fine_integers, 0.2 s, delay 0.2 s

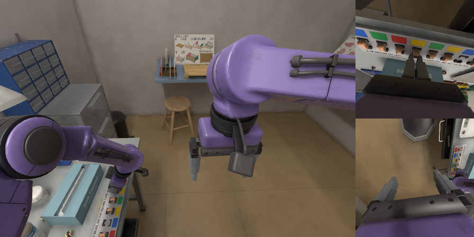R 342 -106 375, 0 0 -100, 0 100 0, 94. L 525 232 38, 2 49 -87, -100 4 0, 9. Base. Camera 137 -6 669, 80 -6 -60, -7 -100 0
34163,-10577,37515,-14,31409,6,9400,52492,23214,3810,-18879,19722,4959,932,0,0,0

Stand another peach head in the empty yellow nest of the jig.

34158,-10569,37517,-14,31405,0,9400,52486,23210,3563,-18827,19761,4933,723,-13,0,-3
